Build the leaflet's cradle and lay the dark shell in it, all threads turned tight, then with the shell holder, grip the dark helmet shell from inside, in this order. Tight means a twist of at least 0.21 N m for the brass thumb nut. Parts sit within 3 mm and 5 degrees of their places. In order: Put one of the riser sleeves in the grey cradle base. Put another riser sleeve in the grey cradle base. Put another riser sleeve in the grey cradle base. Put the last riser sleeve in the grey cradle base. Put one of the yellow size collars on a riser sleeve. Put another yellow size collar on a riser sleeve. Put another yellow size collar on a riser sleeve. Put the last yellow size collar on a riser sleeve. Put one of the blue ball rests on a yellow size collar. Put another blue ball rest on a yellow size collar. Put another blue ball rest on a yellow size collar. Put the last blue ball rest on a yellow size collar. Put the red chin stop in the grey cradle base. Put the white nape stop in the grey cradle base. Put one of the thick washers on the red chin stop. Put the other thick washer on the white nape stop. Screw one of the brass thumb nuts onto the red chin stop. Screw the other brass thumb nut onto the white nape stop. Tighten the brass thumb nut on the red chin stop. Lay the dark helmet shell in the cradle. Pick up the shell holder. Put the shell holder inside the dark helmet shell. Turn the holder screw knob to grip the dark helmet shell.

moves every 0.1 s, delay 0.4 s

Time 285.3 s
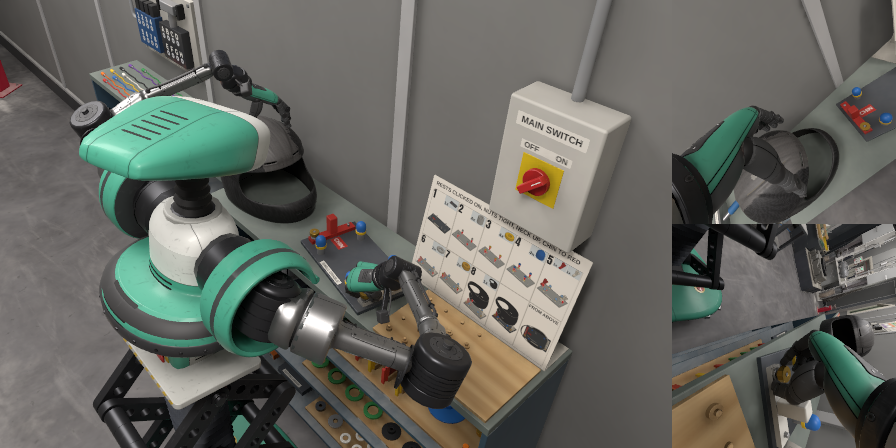C538 R519760509514590541405500533015t516526624i515570626m506544574r490541566l479539560e542695404 L456694600499600500414499449096t515512623i521394624m504394625r487393622l472396602e358671563

R488499480
R500500478
R511500487t504506499
R516500505t503505499
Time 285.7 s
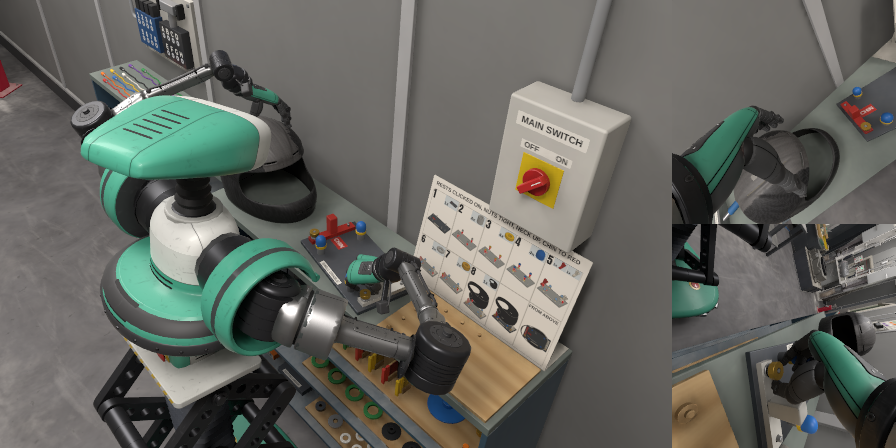C538 R516760514515590541406501533017t513523625i515568625m506544574r490541566l479539560e542695408 L456694601499600500414499449096t515512623i521394624m504394625r487393622l472396602e358671563

R512500520t501501500
R500500522
R488500512e503499512
R483499493
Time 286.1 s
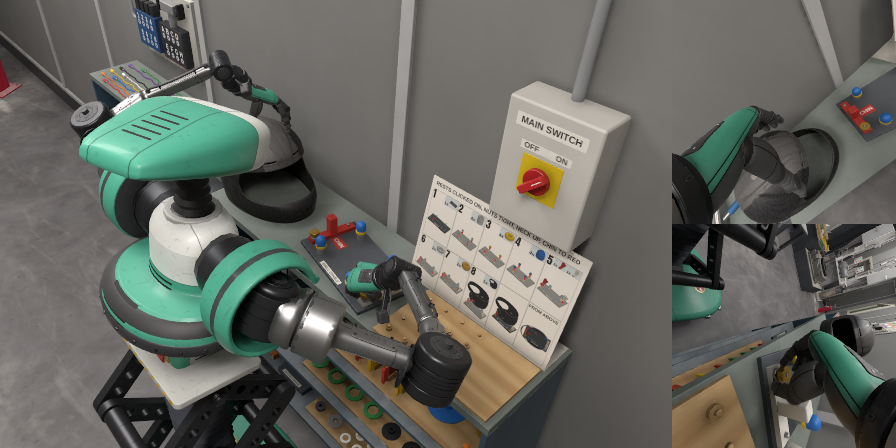C538 R519760509514590541405500533016t515526624i515571626m506544574r490541566l479539560e542695404 L456694600499600500414499449096t515512623i521394624m504394625r487393622l472396602e358671563

R488498480
R500499478t501503500
R511500487t503507499
R516500506
